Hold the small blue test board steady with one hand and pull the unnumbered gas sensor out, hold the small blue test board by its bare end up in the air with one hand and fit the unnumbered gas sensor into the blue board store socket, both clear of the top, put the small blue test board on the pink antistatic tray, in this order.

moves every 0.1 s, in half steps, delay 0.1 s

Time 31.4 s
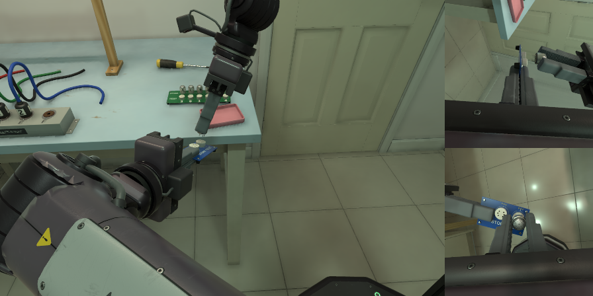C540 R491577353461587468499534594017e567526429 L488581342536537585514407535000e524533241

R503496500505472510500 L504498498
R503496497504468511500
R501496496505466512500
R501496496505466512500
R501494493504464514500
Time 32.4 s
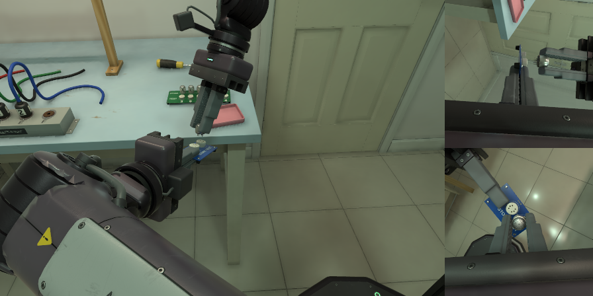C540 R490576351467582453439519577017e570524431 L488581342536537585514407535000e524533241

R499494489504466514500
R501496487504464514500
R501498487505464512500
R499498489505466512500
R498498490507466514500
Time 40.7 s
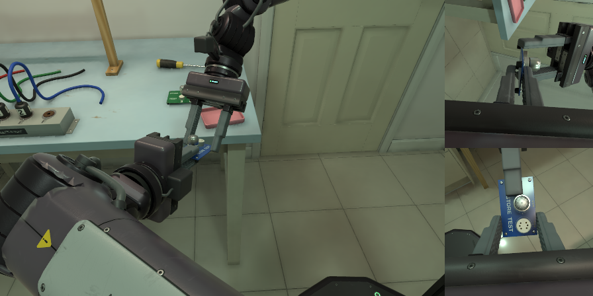C540 R490584348473567431408502539044e575525432 L488581341536537586514407535009e524533241

L499492486
L489482461
R506502508501504498500 L481476446
R512506529505512494500 L481476446
R517510554506522490500 L487480460
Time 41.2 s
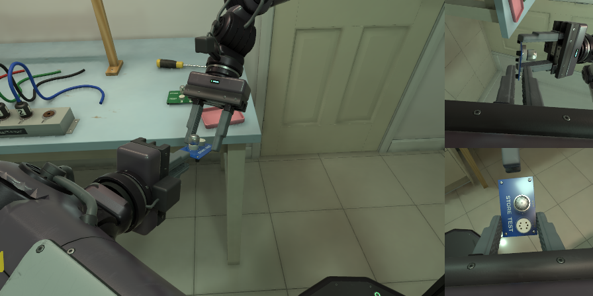C540 R491585350472568432409503541044e576525432 L484578333536537586514407535009e523531237

R521514576508528488500 L494486476
R521518592509530487500 L499492489
R520520599509530487500
R518522601509528489500
R518522601511526491500
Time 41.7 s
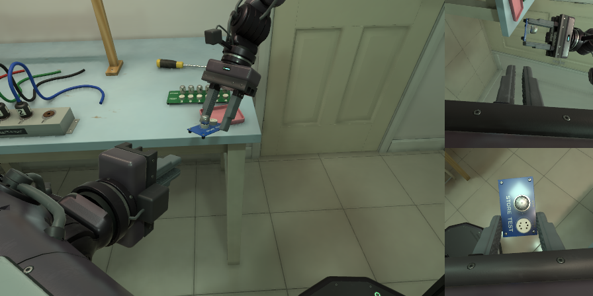C540 R496590374464576446424509564044e586511437 L482575329536537585514407535009e523528235

R518522601511526491500
R517524599509526492500
R517528599509526492500 L504498498500500500536
R518530601509528492500
R515532598511530494500
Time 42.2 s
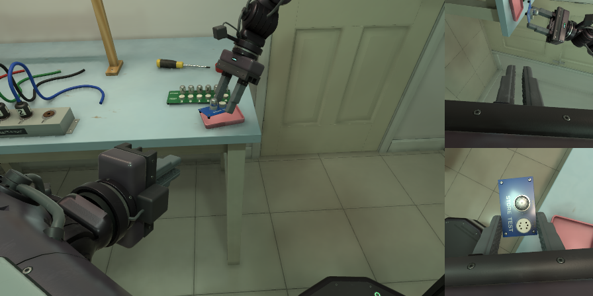C540 R500597402459584463443508582044e591498438 L482575329536537585513407535009e523528235

R515536590511530494500
R514536576511530494500
R511532555512526495500
R510530535511520496500
R506528521507514498500
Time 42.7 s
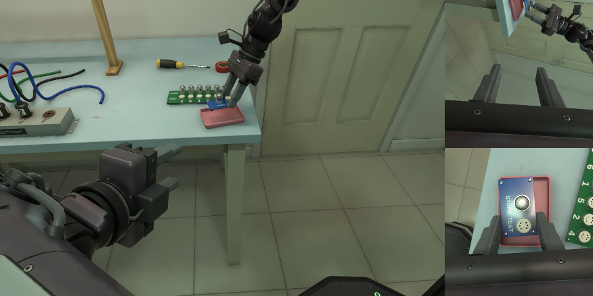C540 R503607423457589483467502594044e592496438 L482575329536537585513407535045e523528235

R503522508503510500500
hold
R503500500
hold
hold
R502506494
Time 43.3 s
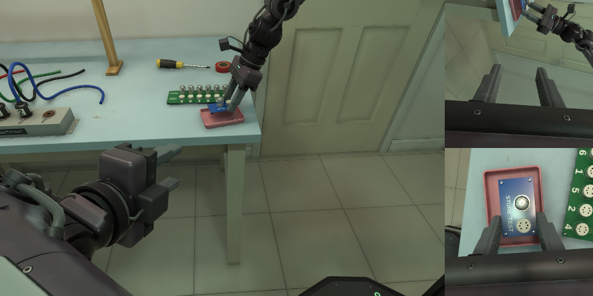C540 R503611425457589487473500596044e591499439 L482575329536537585513407535045e523528235

R502516491500498500500
R502520491
R502518494
R501514496
R503510497500500500510
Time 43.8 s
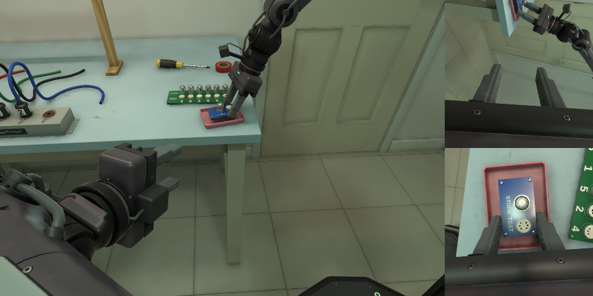C540 R503616424457589487472501596044e590504438 L482575329536537585513407535045e523528235

R501504498500500500507
hold
hold
R503498497
hold
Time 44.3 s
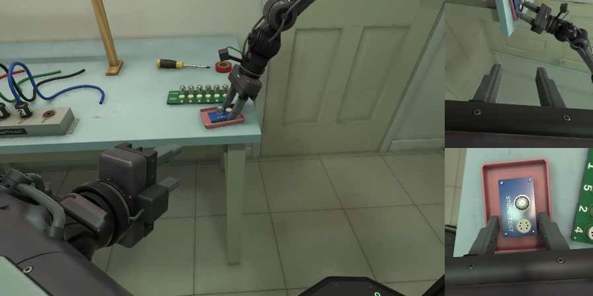C540 R503617424457589487472501596051e590505438 L482575329536537585513407535045e523528235

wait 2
R506470500
R507442501
R513426503
R521422503
R523426504
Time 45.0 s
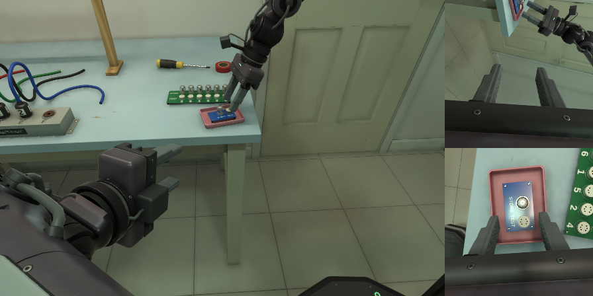C540 R504607425457589487472501596051e592495438 L482575329536537585513407535045e523528235

R522440506
R516466503
R506488500
hold
hold
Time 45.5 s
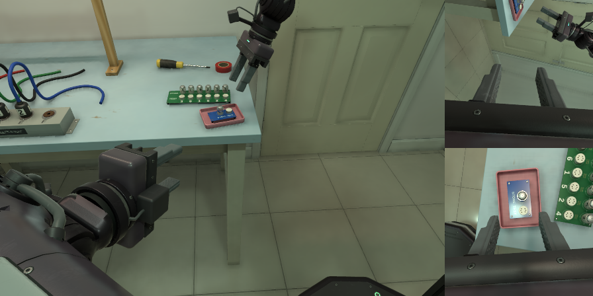C540 R509595426457589487472501596051e595481436 L482575329536537585513407535045e523528235

hold
hold
hold
hold
hold
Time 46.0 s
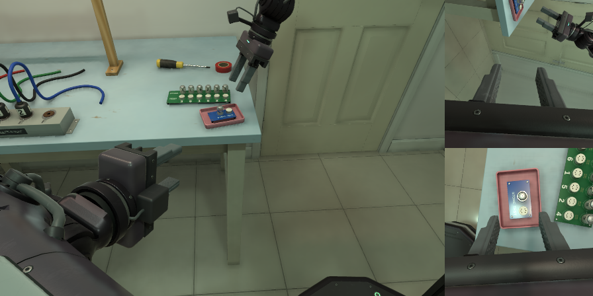C540 R508595426457589487472501596051e595481436 L482575329536537585513407535045e523528235

hold
hold
hold
hold
hold
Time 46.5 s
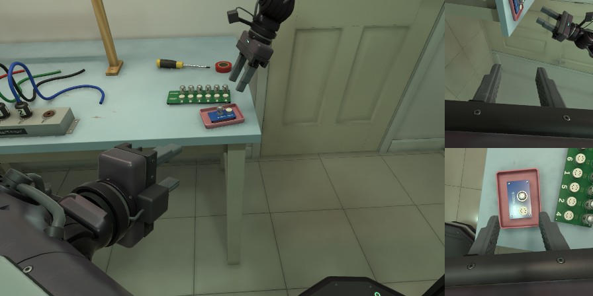C540 R508595426457589487472501596051e595481436 L482575329536537585513407535045e523528235

done
